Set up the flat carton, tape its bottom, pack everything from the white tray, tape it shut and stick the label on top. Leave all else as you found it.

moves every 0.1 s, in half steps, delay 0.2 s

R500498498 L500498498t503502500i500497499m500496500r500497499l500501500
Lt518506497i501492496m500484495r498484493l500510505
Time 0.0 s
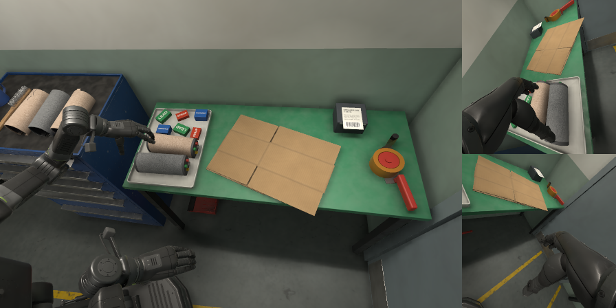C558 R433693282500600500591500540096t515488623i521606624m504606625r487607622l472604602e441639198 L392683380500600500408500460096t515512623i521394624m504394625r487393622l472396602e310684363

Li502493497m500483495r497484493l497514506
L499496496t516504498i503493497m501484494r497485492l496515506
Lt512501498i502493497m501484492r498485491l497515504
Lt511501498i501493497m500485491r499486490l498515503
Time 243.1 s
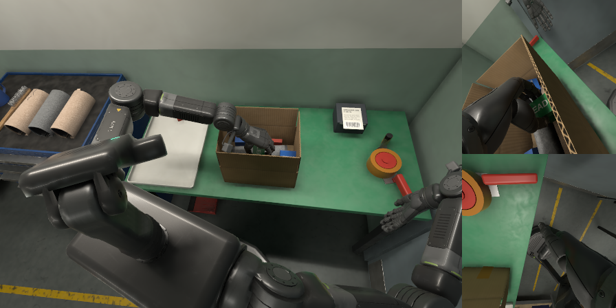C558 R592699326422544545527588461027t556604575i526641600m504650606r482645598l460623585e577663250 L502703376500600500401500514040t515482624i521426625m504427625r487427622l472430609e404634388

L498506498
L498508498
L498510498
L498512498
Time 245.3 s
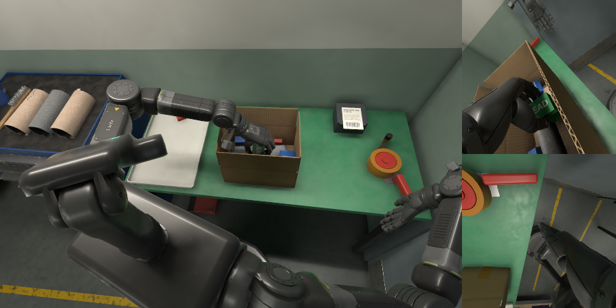C558 R592699326422544545527588461027t556604575i526641600m504650606r482645598l460623585e577663249 L502696375500600500401500514044t515484624i521425625m504425626r487426622l472429609e403631389

L459400553503474493500m500493499l501490500e441452491
L435440586502460491500e418472487
L420472603500450490500l500497500
L420478603500448490500
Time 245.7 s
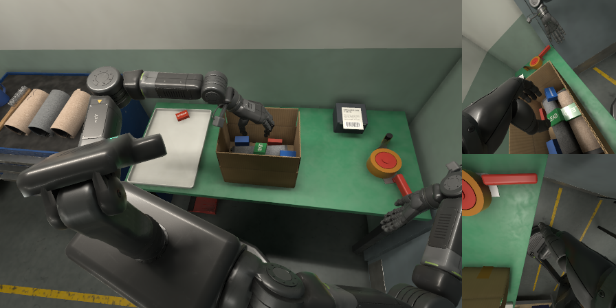C558 R592698326422544545527588462027t556604575i526641600m504650606r482645598l460623585e577662250 L499670380503600502400502506058t515490625i521417625m504417626r487417622l472417609e396618388

L423490598500446492500
L428498593499448494500l500499500
L427512587495446497500e452502483
L426522583494446501500
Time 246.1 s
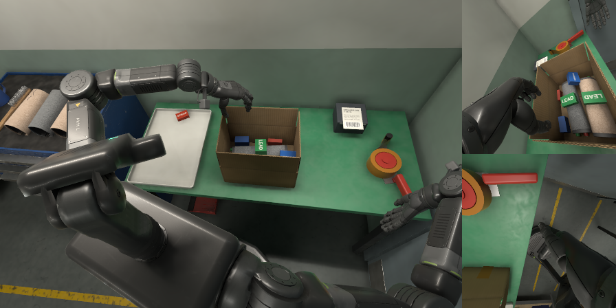C558 R591698326422544545527588461027t556604575i526641600m504650606r482645598l460623585e577663250 L484666401508600503405509472060t515491624i521416625m504416625r487415622l472414609e379618384

L427534579494446503500
L426544573493448505500
L425554567493448507500
L423562564492448510500
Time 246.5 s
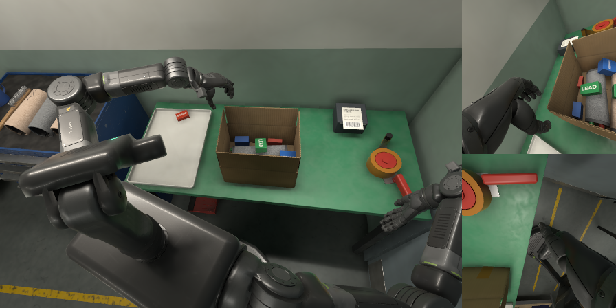C558 R592699326422544545527588461027t556604575i526641600m504650606r482645598l460623585e577663250 L470670418508600503422508438060t515491624i521416625m504416625r487415622l472413609e371619381

L420568560494448509500e491514498
L419570558494448509500
L417572555496448509500
L414578553495446507500
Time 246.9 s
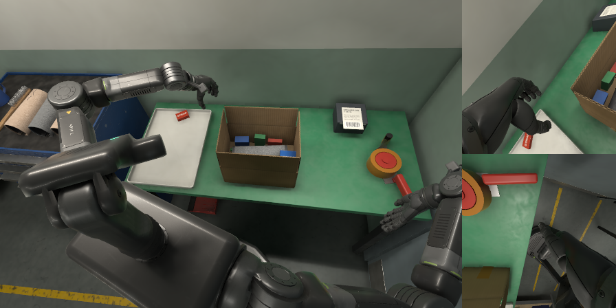C558 R592698326422544545527588461027t556604575i526641600m504650606r482645598l460623585e577663250 L455683431502600499448500414060t515491624i521416625m504416625r487415622l472413609e368623381

L410578554499446504500
L410576552501446504500e502528502
L406574551502446502500e502524502
L405572549504448501500e504526501
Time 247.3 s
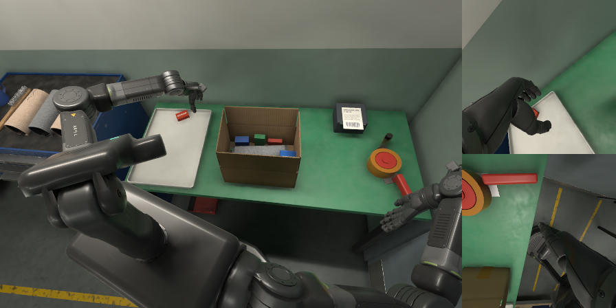C558 R592699326422544545527588461027t556604575i526641600m504650606r482645598l460623585e577663250 L438698442498600495483495402060t515491624i521416625m504416625r487415622l472413609e368628381

L407570546506448499500e504530499
L414562541508452499500
L433548531506464499500
L453530521504476499500
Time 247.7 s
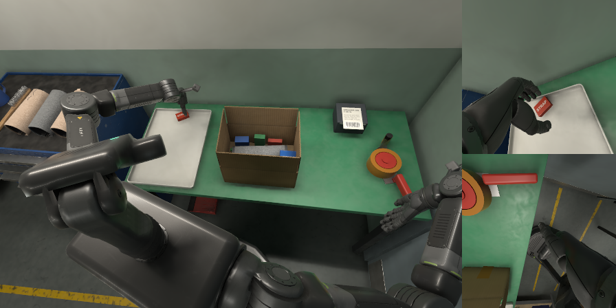C558 R592698326422544545527588461027t556604575i526641600m504650606r482645598l460623585e577663250 L420713452499600497519497402060t515491624i521416625m504416625r487415622l472413609e369634381

L477512508504488499500
hold
L498498498
hold
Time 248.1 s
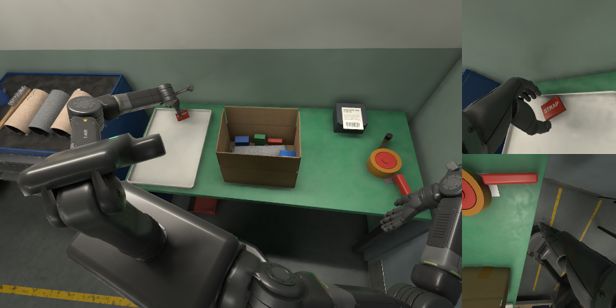C558 R592699326422544545527588461027t556604575i526641600m504650606r482645598l460623585e577663250 L410720457501600500538499407060t515491624i521416625m504416625r487415622l472413609e370638381

hold
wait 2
L502498498
hold
hold
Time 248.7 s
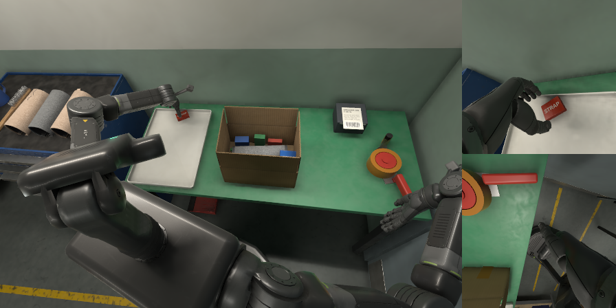C558 R592698326422544545527588461027t556604575i526641600m504650606r482645598l460623585e577663250 L410720457501600500538500407060t515491624i521416625m504416625r487415622l472413609e370638381

hold
L500506498t500497500i500503500m500503500r500503500l500503500
L500516498t500495500i500505500m500505500r500505500l500505500
L500526498500498500500
L500532498t500497500i500502500m500501500
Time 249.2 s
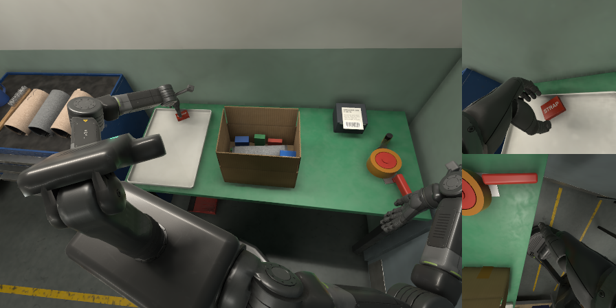C558 R592698326422544545527588461027t556604575i526641600m504650606r482645598l460623585e577663250 L410721457501600500538500407060t515491624i521417625m504416625r487416622l473414609e370638381

L500536498t500492499i500504500m500501500
L498534498t500499500i500501500
L498524498i500499500
L498514498
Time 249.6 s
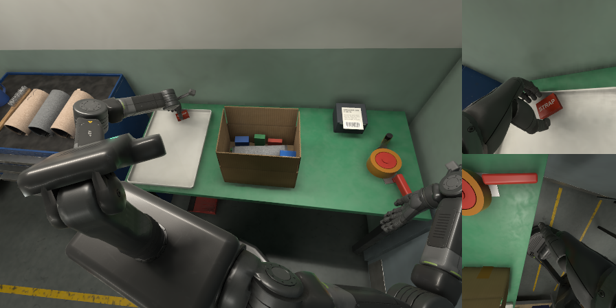C558 R592699326422544545527588461027t556604575i526641600m504650606r482645598l460623585e577663250 L410727457500600500538500408050t515485624i521421625m504420625r487420622l473418609e372642381

hold
L500502498
hold
hold
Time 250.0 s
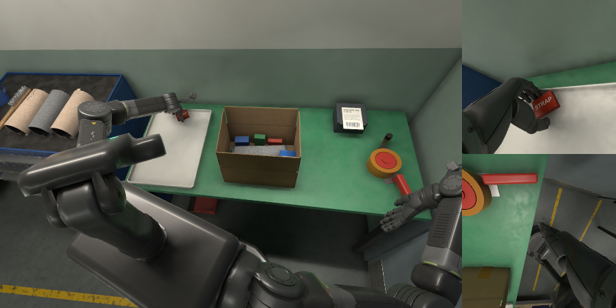C558 R592698326422544545527588461027t556604575i526641600m504650606r482645598l460623585e577663250 L410731457500600500538500408050t515485624i521421625m504421625r487420622l473418609e373644382

hold
Lt500495500i500505500m500505500r500505500l500505500
L498500498
Li500505500m500505500r500505500l500505500
Lt500496500i500505500m500505500r500505500l500505500
L500498500t500496500i500505500m500505500r500505500l500505500
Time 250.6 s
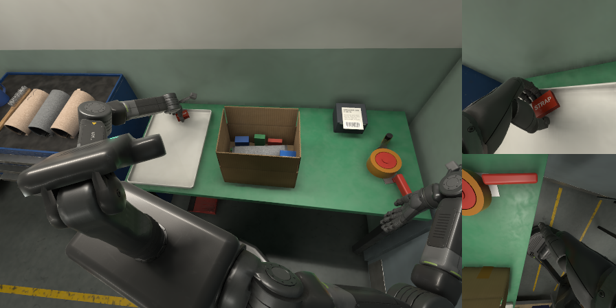C558 R592698326422544545527588461027t556604575i526641600m504650606r482645598l460623585e577663250 L410732457500600500538500408043t515482625i521424625m504424625r487424622l473422609e374644382

Lt500496500i500505500m500505500r500505500l500505500
Lt500498500i500501500m501500500r500505500l500505500
Lt500493498i500502499m500500499
Lt500488498i500504499m500501499
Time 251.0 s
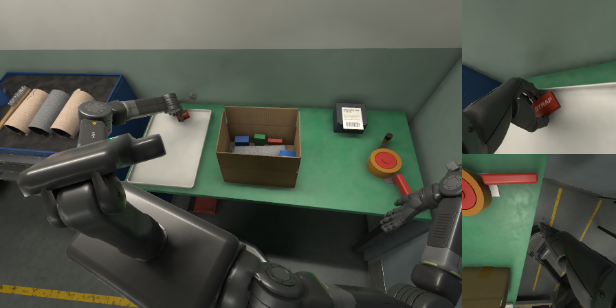C558 R592698326422544545527588461027t556604575i526641600m504650606r482645598l460623585e577663250 L410732457500600500538500408037t515480625i521428626m504429625r487429622l472427609e374644382

Li500506499m500503499
Lt501489498i500507499m500505499l500501500
Li500508499r500501500
hold
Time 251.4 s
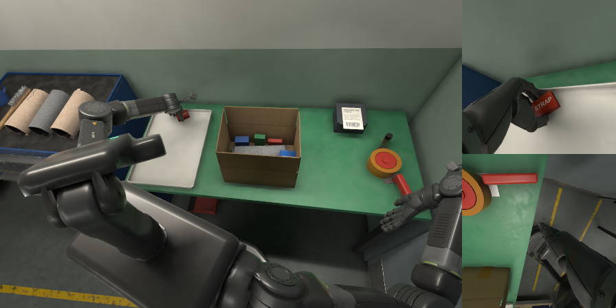C558 R592698326422544545527588461027t556604575i526641600m504650606r482645598l460623585e577663250 L410732457500600500538500408036t515478624i521427625m504427625r487433622l472431609e374644382

hold
hold
L498490498
L500478498e496484503
L502444498500502500500e484466499
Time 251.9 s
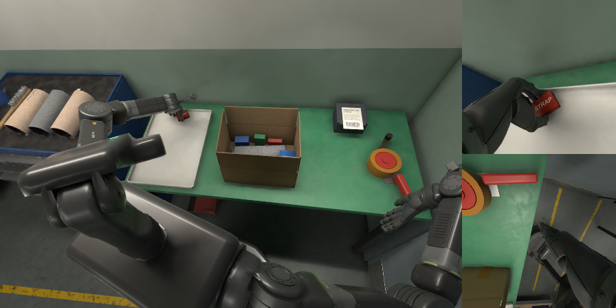C558 R592698326422544545527588461027t556604575i526641600m504650606r482645598l460623585e577663250 L410732457500600500538500408035t515478624i521428626m504428625r487434622l472432609e374644382

L506414491498506500500e470456493
L524406475492522500500e463454489
L543420457487538498500e465460486
L557432448485550499500e471466487
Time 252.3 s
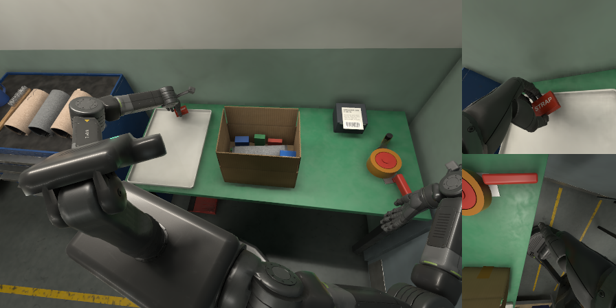C558 R592698326422544545527588461027t556604575i526641600m504650606r482645598l460623585e577663250 L411720456500600500536499407035t515478624i521428626m504428625r487434622l472432609e371639381

L559436446486552501500e480472492
L561438444488552500500e484472493
L556438442488552502500
L556434442490552502500
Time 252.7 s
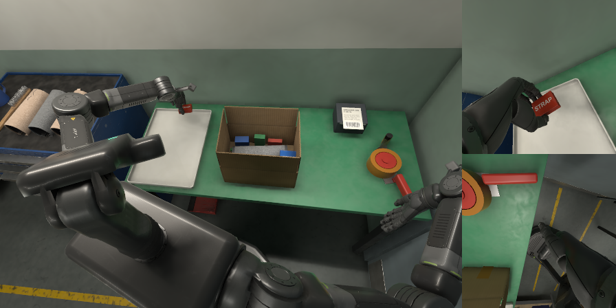C558 R591699326422544545527588461027t556604575i526641600m504650606r482645598l460623585e577662250 L422707446499600490503490401035t515478624i521428626m504428625r487434622l472432609e365631379

L556434442490554502500
L556432440492554501500
L556430440492554501500
L554428439494552501500
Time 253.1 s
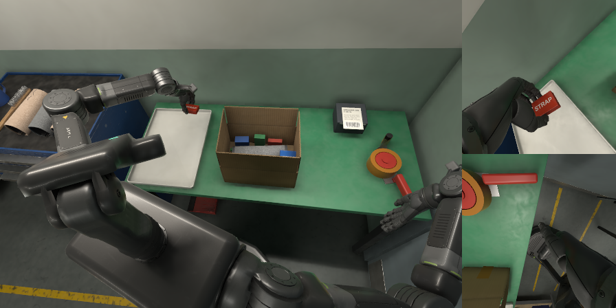C558 R592698326422544545527588461027t556604575i526641600m504650606r482645598l460623585e577663250 L433694434492599485468484407035t515478624i521428626m504428625r487434622l472432609e363627378

L554428439494552501500e511470502
L554432439494554499500
L554432439494554499500
L553438437496554499500
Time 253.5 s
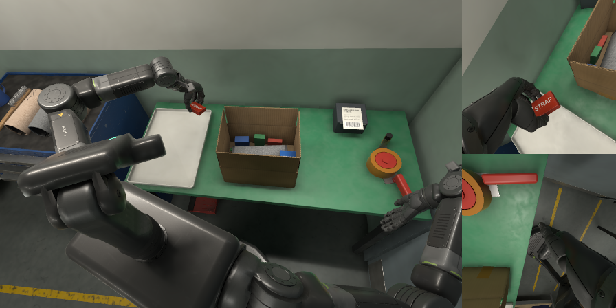C558 R592699326422544545527588461027t556604575i526641600m504650606r482645598l460623585e577663250 L444680422486598485437480425035t515478624i521428626m504428625r487434622l472432609e363622378

L553442437498552498500
L553452437498554498500
L553458437498554498500
L555468437498552498500e535488514
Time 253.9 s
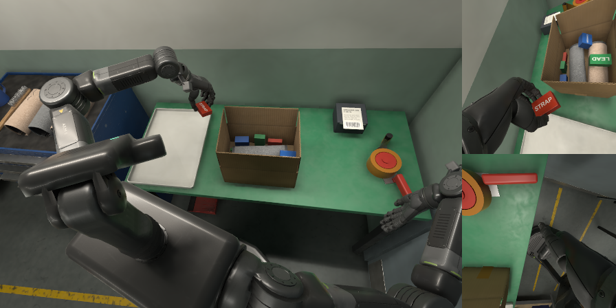C558 R592698326422544545527588461027t556604575i526641600m504650606r482645598l460623585e577663250 L455668410482598489414479453035t515478624i521428626m504428625r487434622l472432609e367618380

L557476436500552498500e541486515
L559486436501554496500e546494516
L559496436502554498500e552498517
L559506436500552498500e558502517
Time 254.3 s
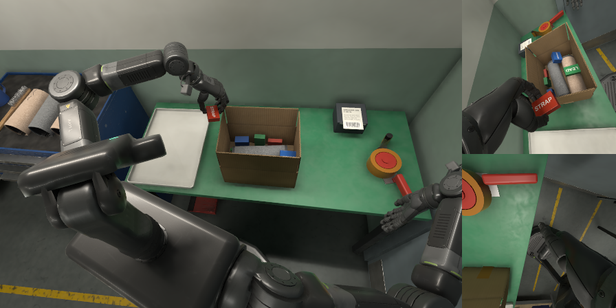C558 R592698326422544545527588461027t556604575i526641600m504650606r482645598l460623585e577663250 L466663398480598496403480487035t515478624i521428626m504428625r487434622l472432609e375615382

L561514437500552498500
L558534440502550498500
L551560448502544498500
L530596466502528498500
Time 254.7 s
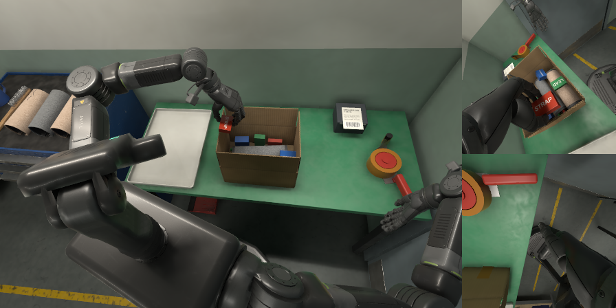C558 R592698326422544545527588461027t556604575i526641600m504650606r482645598l460623585e577662250 L479665386481598504405481523035t515478624i521428626m504428625r487434622l472432609e387616386

L512624486500512498500e518556507
L499638496
L498630498
L498598498
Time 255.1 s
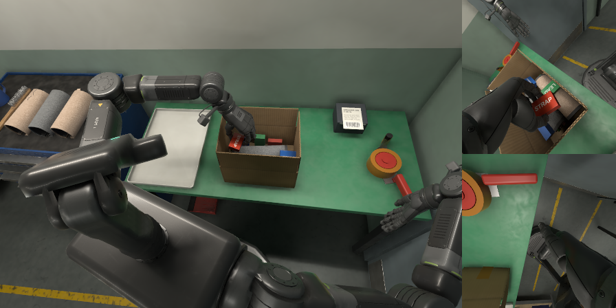C558 R592699326422544545527588461027t556604575i526641600m504650606r482645598l460623585e577662250 L485685380483598507410481539035t515478624i521428626m504428625r487434622l472432609e395625388

L498564498
L498530500
hold
hold
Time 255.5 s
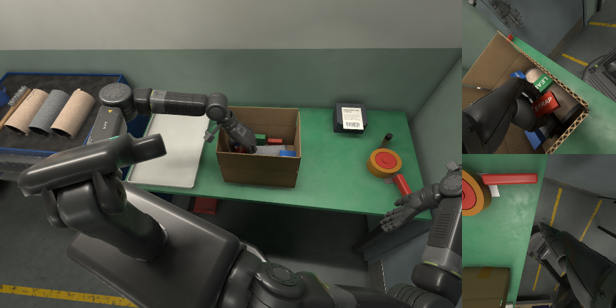C558 R592699326422544545527588461027t556604575i526641600m504650606r482645598l460623585e577662250 L485703380483598507410481539035t515478624i521428626m504428625r487434622l472432609e397635388

hold
hold
hold
L496496501
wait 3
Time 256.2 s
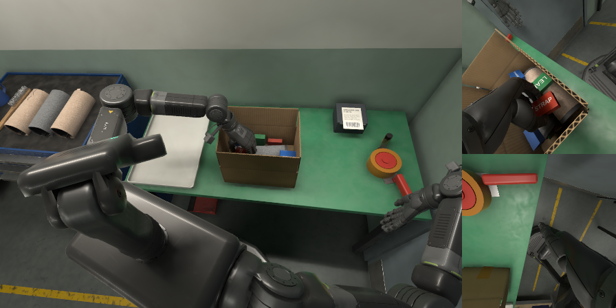C558 R592699326422544545527588461027t556604575i526641600m504650606r482645598l460623585e577662250 L485704380483598507410481539035t515478624i521428626m504428625r487434622l472432609e396636388

L498500498
L498504498t502489498
L498508498
L498508498
L498510498
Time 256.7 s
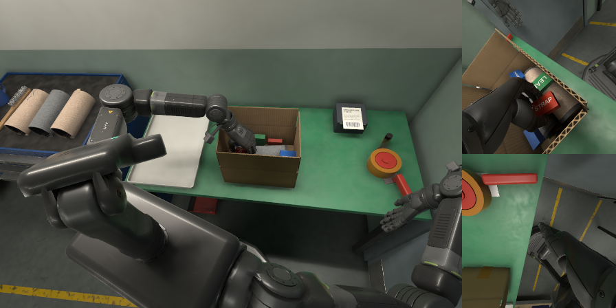C558 R592699326422544545527588461027t556604575i526641600m504650606r482645598l460623585e577662250 L485704380483598507410482539035t516478624i521428626m504428625r487434622l472432609e396636388

L498510498
L496512501e506500501
L496510501
L498510500
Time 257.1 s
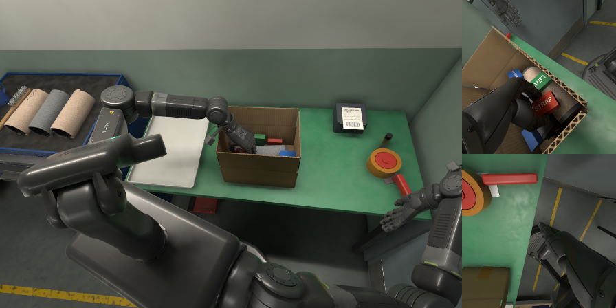C558 R592699326422544545527588461027t556604575i526641600m504650606r482645598l460623585e577662250 L485706380483598507410481539035t516478624i521428626m504428625r487434622l472432609e397637388

L498510498
L498512498
L498510498
L498510498
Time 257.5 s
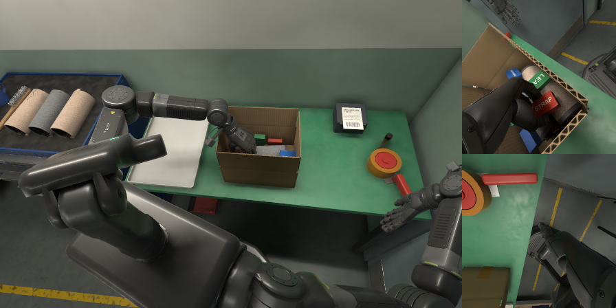C558 R592699326422544545527588461027t556604575i526641600m504650606r482645598l460623585e577663250 L485709380483598507410481539035t516478624i521428626m504428625r487434622l472432609e397637388

L498508500
L498508500
Lt500489498
hold
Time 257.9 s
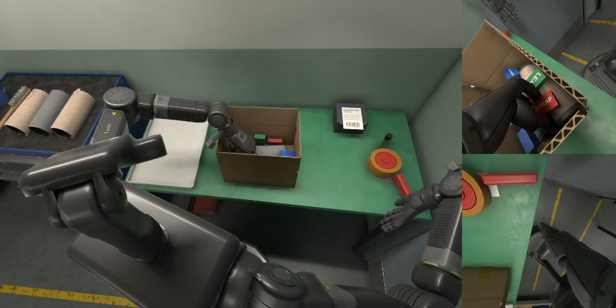C558 R592699326422544545527588461027t556604575i526641600m504650606r482645598l460623585e577663250 L485711380483598507410481539035t516478624i521428626m504429625r487434622l472432609e397639388

L498498498
hold
hold
L498496498t500492499i500506499m500503500
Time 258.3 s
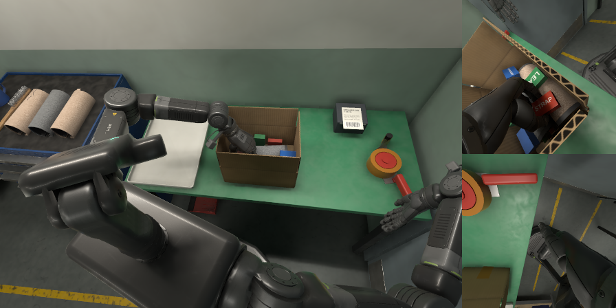C558 R592699326422544545527588461027t556604575i526641600m504650606r482645598l460623585e577663250 L485712380483598507410482539035t516479624i521428626m504429625r487434622l472432609e397639388

L498490498t500497500i500502500m500501500
L498462500t500501500i500499500m500499500r500499500l500499500
L496428501t500501500i500498500r500498500l500498500
L496392501t500502500i500498500m500498500r500497500l500497500e488446502
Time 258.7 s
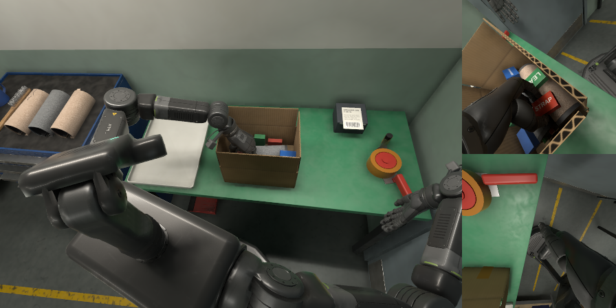C558 R592699326422544545527588461027t556604575i526641600m504650606r482645598l460623585e577663250 L485711380483598507410482539036t516479625i521428626m504428625r487434622l472432609e397639388

L496370499t500502500i500498500m500497500r500497500l500497500e492434501
L498362498t500505500i500495500m500494500r500493500l500493500e494430499
L498370498t500507500i500492500m500492500r500488500l500489500
L498398500t499506500r500488500
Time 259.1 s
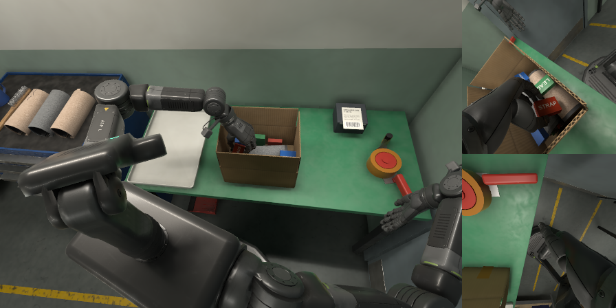C558 R592698326422544545527588461027t556604575i526641600m504650606r482645598l460623585e577662249 L485693380483598508410482539041t516481625i521426626m504426625r487431622l472429609e395630388

L496434501l500494500
L496468499l500496500
hold
L498496498
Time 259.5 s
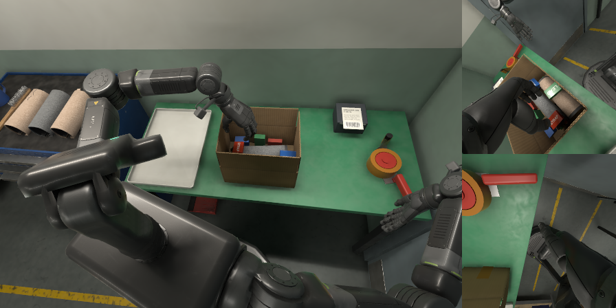C558 R592699326422544545527588461027t556604575i526641600m504650606r482645598l460623585e577662250 L485672380483598508410482539055t515488625i521418626m504418625r487418622l472418609e394620388

hold
hold
hold
Lt505498500i500497500m500499500
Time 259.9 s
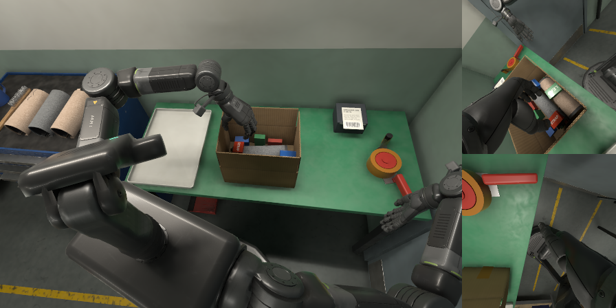C558 R592699326422544545527588461027t556604575i526641600m504650606r482645598l460623585e577662250 L484671380483598507410481539056t515488625i521418626m504418625r487418622l472415609e395620388

Lt530482498i501482498m500488502r500496500
Lt551458486i503458488m500463499r499485500l497493498
Lt549438468i505449477m500443486r498461494l493478491
Lt520430455i504462477m501448480r496447480l490470484
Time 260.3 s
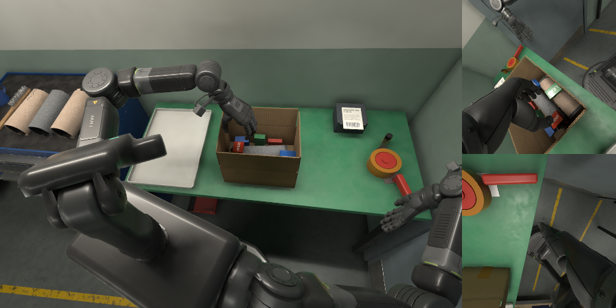C558 R592699326422544545527588461027t556604575i526641600m504650606r482645598l460623585e577662250 L485671380483598507410481539056t533480625i521407625m504411627r487415622l472415609e395620388

Lt489442460i503479483m501470483r496456477l491473482
Lt485468478i501491491m501487489l495484486
Lt492489492i501495495m500492492r499491491l498493493
Lt494498500l499496495
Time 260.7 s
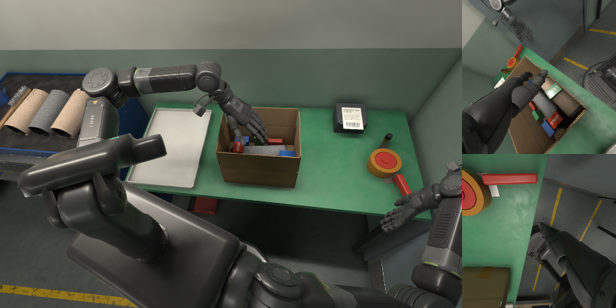C558 R592699326422544545527588461027t556604575i526641600m504650606r482645598l460623585e577662250 L485671380483598507410481539031t565402577i526360600m504353609r483360603l462383592e395620388

R496496501502496500500 L496500501500500498500t496498500
R495496505506492497500 L494502501497498494500t498499500
R494494513513482495500 L492504501491496487500t499499500
R490492520521470492500 L490508502486494480500t499499500
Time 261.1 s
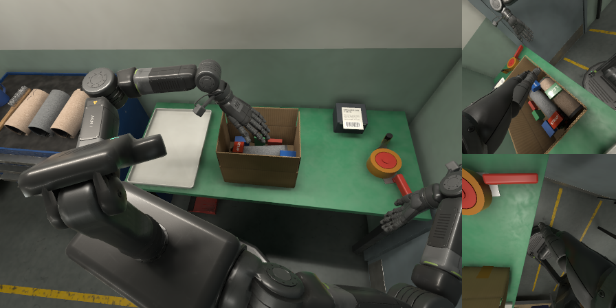C558 R592698326421543544528588463027t556604575i526641600m504650606r482645598l460623585e577662250 L485671380484598507410482539030t557397574i527357597m504347602r482355597l460378586e394620388

R489490527527462491500 L486512503483492473500t501500500
R487490529528458488500 L486514503482492469500
R487490529530456488500 L485512505482490469500t499500500
R487490527530454488500 L487510505482490469500t498499500e446536484
